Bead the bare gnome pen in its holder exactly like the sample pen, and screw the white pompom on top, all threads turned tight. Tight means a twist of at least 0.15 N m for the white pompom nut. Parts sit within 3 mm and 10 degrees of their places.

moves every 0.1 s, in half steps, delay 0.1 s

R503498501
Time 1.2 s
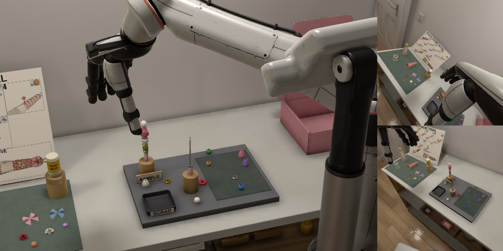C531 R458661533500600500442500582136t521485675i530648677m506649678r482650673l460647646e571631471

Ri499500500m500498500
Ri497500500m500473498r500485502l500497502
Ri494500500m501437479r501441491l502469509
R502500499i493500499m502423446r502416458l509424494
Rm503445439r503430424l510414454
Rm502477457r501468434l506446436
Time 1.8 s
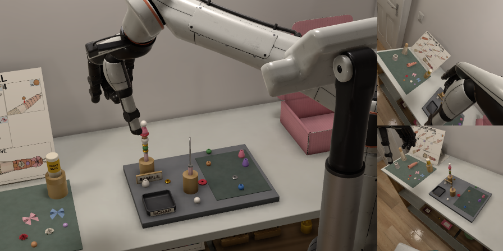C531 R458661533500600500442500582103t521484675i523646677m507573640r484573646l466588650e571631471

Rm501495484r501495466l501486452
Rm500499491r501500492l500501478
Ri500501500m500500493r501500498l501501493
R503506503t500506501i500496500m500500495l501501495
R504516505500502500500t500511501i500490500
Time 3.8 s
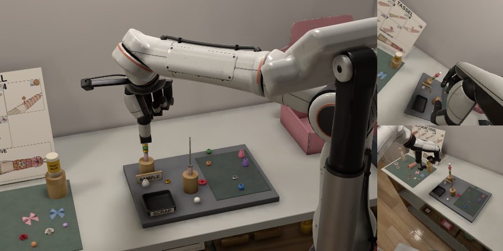C531 R470695565509600500492500600026t523532655i524599656m509562606r486557594l469556585e560631476

R519542544500522496500m500500497r500501497l501500498
R518544547500522496500t500499501i500500501m501500500r500500499l501500500
R518544545502520495500t500501499i500499500m500500499r500500499l500500499
R517544543502520495500t500501498m500500498r500500498l500500498
R519546542500522496500t501501498i500501500m500500501r500500501l500500501
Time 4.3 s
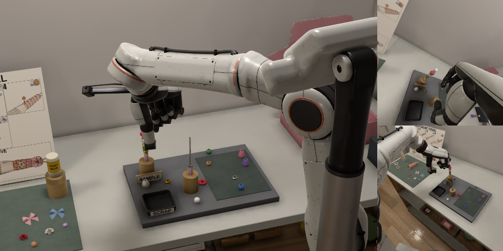C531 R475708577513599498513500599026t523533656i524598656m509562604r486557593l470556583e551632483

R519548542500520496500t500500499i500499500m500500501r500500501l500500501
R518548540501518497500t501501499i500501500m500500503r500500502l500500502
R516550537501518497500t500501500
R515552535501518497500m500500501
R513554529501514497500
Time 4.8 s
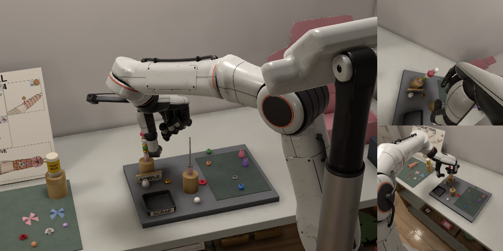C531 R479722588515599494532501595025t523534655i524598656m509562606r486557594l469556584e542636492

R509554520501508497500
R507552510502504499500
R505546502
R504540498
R501532497
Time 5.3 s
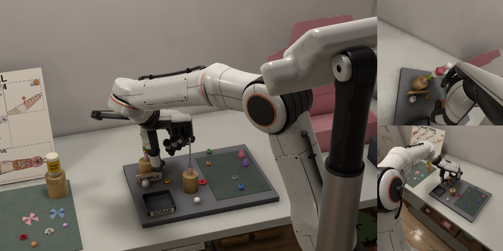C531 R480736592516598493537500593024t523534655i524599656m509562606r486557594l469556584e536639499

R501522497500500500500
hold
hold
hold
hold
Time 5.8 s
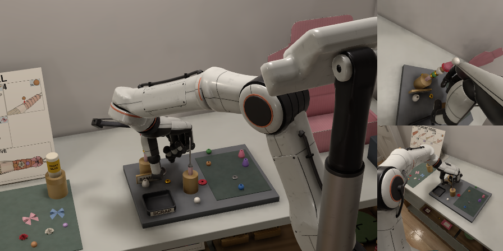C531 R480740592516598494537500593024t523534655i524599656m509562606r486557594l469556584e535640500

hold
R504496498
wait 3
R503504501t500504500i500497500
R503512501t501510500i501491501
R502520499t501512500i501489501
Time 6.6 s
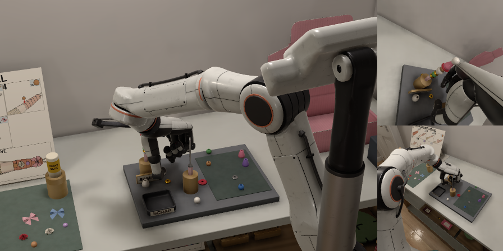C531 R481741592516598494537500593022t523536655i524597656m509562606r486557594l469556584e535640500

R502522499t501509500i501489500
R502522499t500506500i501494500
R502522499t500494499i501498499m500500499r500500499l501500499
R502522499t500495499i500498499m500500497r500501497l501500498
R502520499t500499500i500499500m500501500r500500501l501499500
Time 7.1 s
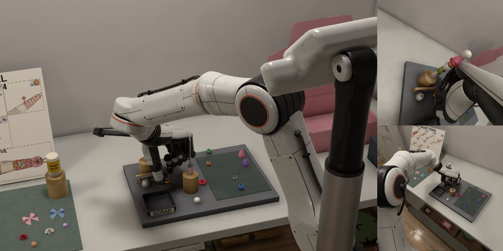C531 R480748592517598493537500593008t524544654i526586657m509562605r486557593l470556584e533641501

R502514499t500501500m500500501r500500501
R502510499t500503500i500498500m499500500r499500500l501500500
R502508499t500504500i500499500m500500501r500500501l500500501
R504508498t500503500i500498499m500501500r500500499l500501500
Ri500499499m500500498r500500498l500500499
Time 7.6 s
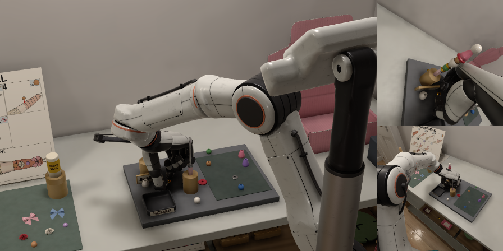C531 R480752593516598494537500593005t525547654i526584657m509562604r486557593l470555584e532642502

R501502497t500501500i500501500m500500501r500500501l500500501
Rt500502500i500498501r500500501l500500501
R501500497t500505500i500496501
Ri500496501
Rt500504500i501495500
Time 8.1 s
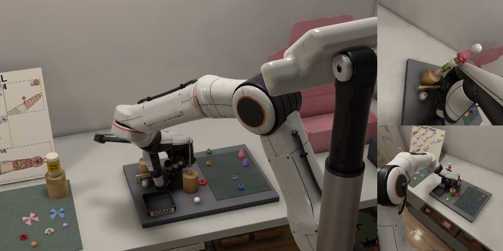C531 R480752593516598494537500593000t525550654i526582657m509561605r486557594l469556585e532642502

Rt500503500i501495500
Rt500503500
Rt500500499i500499499m500500499r500500499l501500499
Rm500500497r500501497l501500497
Rm500500496r500501496
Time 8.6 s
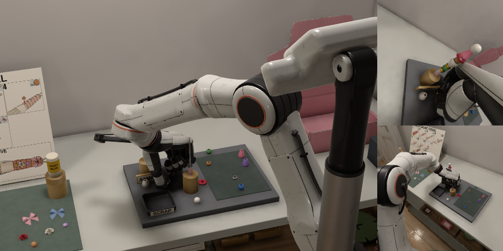C531 R480751593516598494537500593000t524552655i526581657m509562605r486557593l470556584e532642502

Rt500502500i500498500m500500496l500500497
R501500497t500502500r500500498
hold
Rm500500499
hold
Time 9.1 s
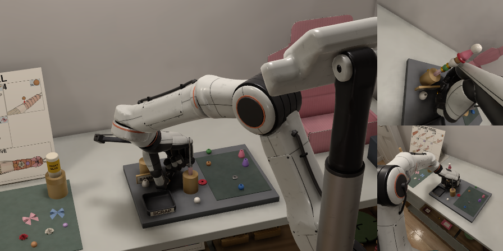C531 R480752593516598494537500593000t524552655i526581657m509562600r486557589l470556581e532642502

hold
R501496497
R501492497
R502484499
R503474501
R504460498
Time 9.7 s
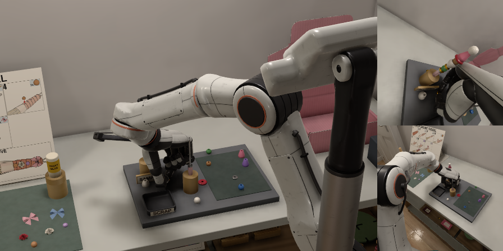C531 R480749592516598494537500593000t524552655i526580657m509562600r486557589l470556581e532641502

R504446498
R504430498500498500500
R505418498500494500500
R507410497501490502500
R511406495502486504500
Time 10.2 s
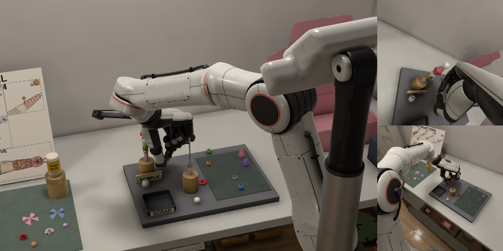C531 R481731592516599495534500594000t524552655i526580657m509562600r486557589l470556581e537638497

R516406493500478504500
R519410489500472504500
R522428486501468506500
R523444488501466506500
R526460489499466507500
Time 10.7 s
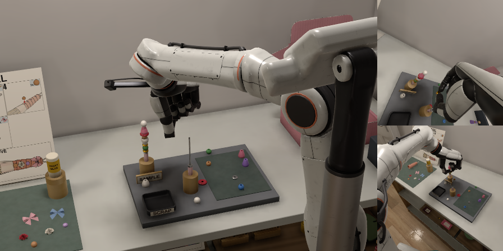C531 R485709590512599499509500600000t524552655i526580657m509562600r486557589l470556581e551633486

R525470487500468509500
R525480487500468509500
R523486488499466507500
R524494489497466508500
R524500489497468508500
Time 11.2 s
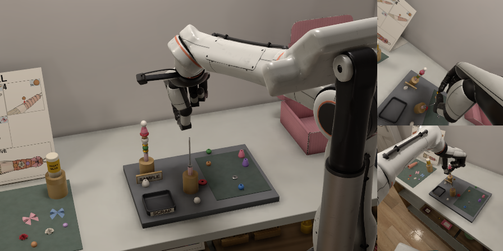C531 R491703587506600501476500597000t524552655i526580657m509562600r486557589l470556581e563631475

R524508489499470507500
R520512491499474507500
R515520495498480505500
R512528497498486505500
R505520498
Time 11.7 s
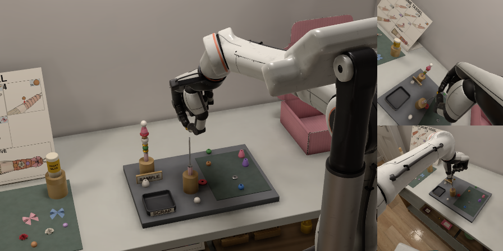C531 R496706585501600501453500588000t524552655i526580657m509562600r486557589l470556581e567631469

hold
hold
hold
R503504497
R503508497
R502510499
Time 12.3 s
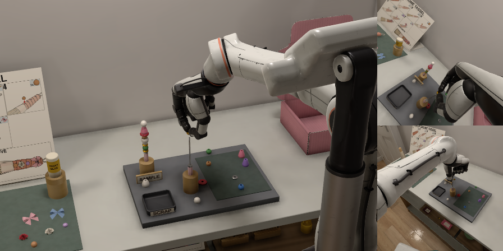C531 R496709584500600500452500588000t524552655i526580657m509562600r486557589l470556581e567631468

R502508499
R502508499
R502508499
R500510500
R500512500
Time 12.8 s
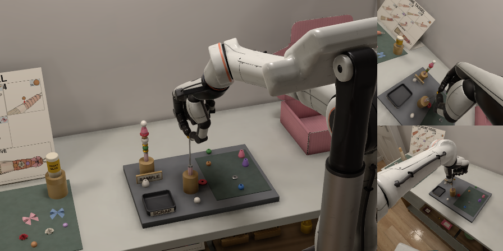C531 R496711584500600500452500588000t524552655i526580657m509562600r486557589l470556581e567631468

R502518499
R502524499
R502530499
R499536498
R501540497
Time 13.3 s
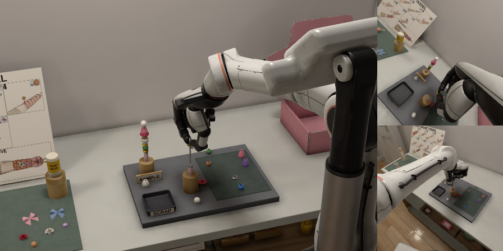C531 R496718584500600500452500588000t524552655i526580657m509562600r486557589l470556581e566631469

R502540499
R502538499
R500536500
R499534498
R501526497500500500500
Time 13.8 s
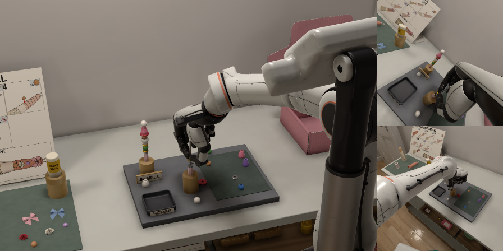C531 R496729584500600500452500588000t524552655i526580657m509562600r486557589l470556581e564631472

R502512499t500501500i500499500
Rt500499500i500501500
Rt500498500
Rt500497500i500503500
Rt500495500i499505500m500500502r500500501l500500501
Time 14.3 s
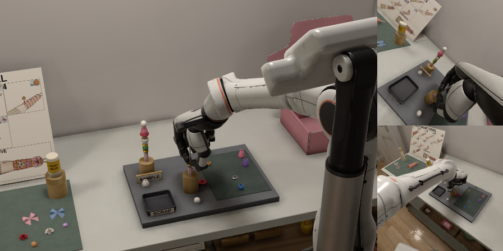C531 R496732584500600500452500588000t524551655i526581657m509562600r486557589l470556581e564631473

Rt500497500m500500503r500500503l500500502
Rm500500503l500500503
Rm499500503r500500503
Rm499500503l501500502
hold
Ri500500499
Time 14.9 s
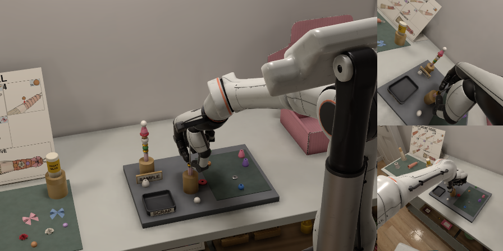C531 R496732584500600500452500588005t524547655i525587657m509561605r486557593l470556584e564631473

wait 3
R502472499t500494500i499505500
R502442499t500488501i499511500
R500418500t499487502i498511500
R501412502500498500500t499492501i499507500
R503412512500492500500t500497499
